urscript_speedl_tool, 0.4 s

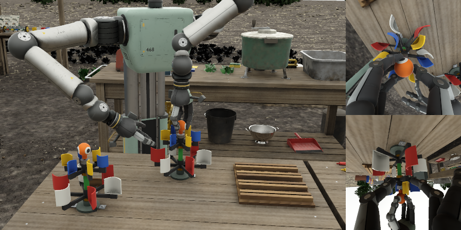R -85 548 1346, 76 59 28, -34 0 94, 32, tips 0 -26 145, 23 103 129, 0 24 147, -23 102 129. L 33 492 1371, -1 100 1, -52 0 -86, 32, tips 0 27 144, 23 -9 147, 0 -23 146, -23 0 143. Base. Camera 1550, 0 31 95, 100 -1 0

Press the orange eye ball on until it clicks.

speedl(in_tool([0.000, 0.000, 0.000, 0.00, 0.00, 0.00]), a=5) # right
rq_move(191) # right
set_thumb([0.000, 0.000, 0.000]) # right
set_index([0.000, 0.000, 0.000]) # right
set_middle([0.000, 0.000, 0.000]) # right
set_ring([0.000, 0.000, 0.000]) # right
speedl(in_tool([0.000, 0.000, 0.001, 0.00, 0.01, 0.02]), a=5) # left
rq_move(219) # left
set_thumb([0.000, 0.000, 0.000]) # left
set_index([0.000, 0.003, -0.002]) # left
set_middle([0.000, 0.003, -0.001]) # left
set_ring([0.000, 0.000, 0.000]) # left
set_base([0.000, 0.000, 0.000])
